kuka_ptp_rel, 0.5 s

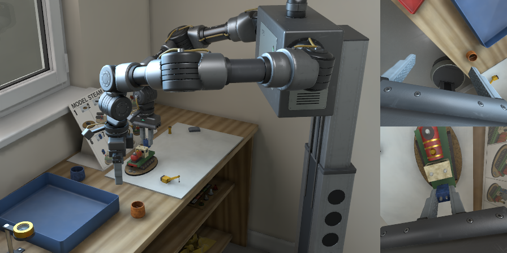R joints 70 38 -98 80 -67 -12 72, 526 -328 96, 0 0 -100, 85 -52 0, 23. L joints 98 20 -114 74 -71 12 145, 611 215 276, 0 0 -100, 0 -100 0, 110. Torso joints 834. Base. Camera 529 1555 1034, -9 -90 -42, -100 9 0

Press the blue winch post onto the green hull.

R: PTP_REL {A1 -0.86, A2 -1.13, A3 -2.07, A4 -2.62, A5 2.88, A6 0.68, A7 -1.27}
R: GRIP(0.0)
L: PTP_REL {A1 -0.07, A2 -0.14, A3 -0.07, A4 -0.30, A5 0.03, A6 0.09, A7 -0.14}
